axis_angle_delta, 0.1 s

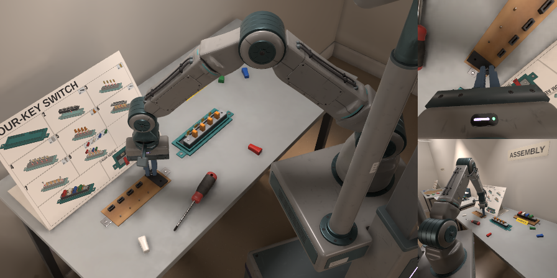R 287 527 28, 0 0 -100, 26 97 0, 8. Base. Camera -538 646 1076, 63 -22 -75, -33 -95 1

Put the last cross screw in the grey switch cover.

position: 0.0 0.0 0.4; rotation: 0.29 0.96 -0.02 0.2; gripper: 0.7
base: 0.0 0.0 0.0
